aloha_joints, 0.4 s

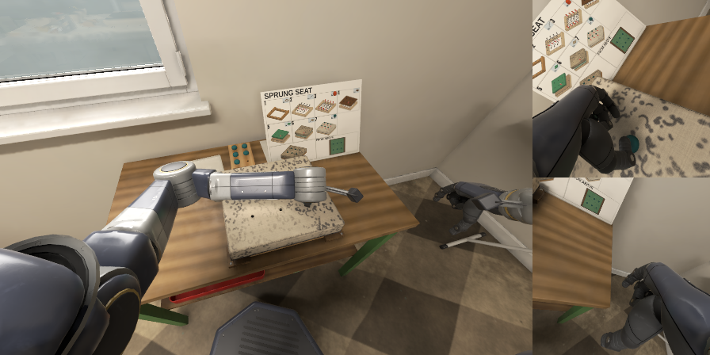R joints 90 73 -77 107 72 -70 9, 448 -392 164, 0 1 -100, 100 7 0, 54, tips 15 0 124, 15 94 125, 6 44 75, -10 41 66, -21 39 59. L joints 9 66 -84 95 27 -89 75, 486 -52 97, 5 0 -100, -99 10 -5, 18, tips 17 -23 107, 17 -70 108, 6 -43 74, -10 -40 66, -22 -39 59. Torso joints 513. Base. Head 11 50. Camera 109 13 610, 63 13 -77, 19 -98 0
[0.158, 1.149, -1.458, 1.667, 0.479, -1.546, 1.315, 0.19, 0.017, -0.023, 0.107, 0.017, -0.070, 0.108, 0.006, -0.043, 0.074, -0.010, -0.040, 0.066, -0.022, -0.039, 0.059, 1.578, 1.274, -1.344, 1.864, 1.250, -1.225, 0.152, 0.57, 0.015, 0.000, 0.124, 0.015, 0.094, 0.125, 0.006, 0.044, 0.075, -0.010, 0.041, 0.066, -0.021, 0.039, 0.059, 0.513, 0.000, 0.000, 0.000, 0.196, 0.870]

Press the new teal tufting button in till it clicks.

[0.165, 1.113, -1.486, 1.643, 0.442, -1.506, 1.321, 0.20, 0.016, -0.024, 0.107, 0.017, -0.069, 0.108, 0.006, -0.043, 0.074, -0.010, -0.040, 0.066, -0.022, -0.039, 0.059, 1.574, 1.274, -1.345, 1.859, 1.249, -1.224, 0.151, 0.57, 0.015, 0.000, 0.124, 0.015, 0.095, 0.125, 0.006, 0.044, 0.075, -0.010, 0.040, 0.065, -0.021, 0.039, 0.059, 0.513, 0.000, 0.000, 0.000, 0.195, 0.870]
